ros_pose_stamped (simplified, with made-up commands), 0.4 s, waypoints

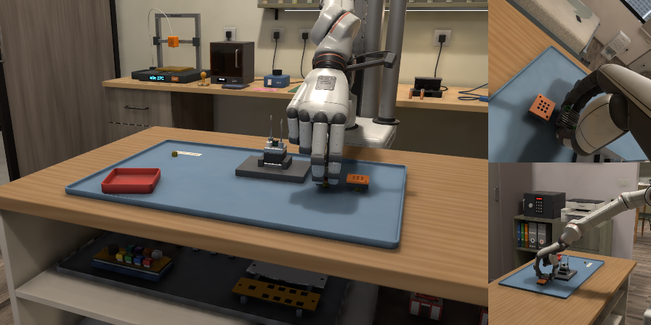R 702 153 37, 2 0 -100, 99 12 2, 35, tips 21 38 176, 33 94 178, 8 94 177, -15 61 79, -31 60 72. Base. Camera 1500 342 312, -87 -40 -30, -42 91 1
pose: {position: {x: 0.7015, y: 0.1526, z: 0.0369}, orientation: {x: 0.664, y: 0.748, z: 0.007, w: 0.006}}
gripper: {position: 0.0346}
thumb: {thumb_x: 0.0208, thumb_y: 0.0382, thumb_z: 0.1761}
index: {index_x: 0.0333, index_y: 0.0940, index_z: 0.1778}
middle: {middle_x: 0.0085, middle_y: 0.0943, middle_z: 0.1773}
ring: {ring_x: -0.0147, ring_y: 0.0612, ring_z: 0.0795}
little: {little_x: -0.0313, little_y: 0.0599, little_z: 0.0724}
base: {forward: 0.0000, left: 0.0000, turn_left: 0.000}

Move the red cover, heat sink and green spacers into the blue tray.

pose: {position: {x: 0.7015, y: 0.1517, z: 0.0290}, orientation: {x: 0.664, y: 0.747, z: 0.009, w: 0.007}}
gripper: {position: 0.0197}
thumb: {thumb_x: 0.0213, thumb_y: 0.0523, thumb_z: 0.1730}
index: {index_x: 0.0328, index_y: 0.0873, index_z: 0.1762}
middle: {middle_x: 0.0090, middle_y: 0.0883, middle_z: 0.1747}
ring: {ring_x: -0.0151, ring_y: 0.0617, ring_z: 0.0791}
little: {little_x: -0.0307, little_y: 0.0598, little_z: 0.0724}
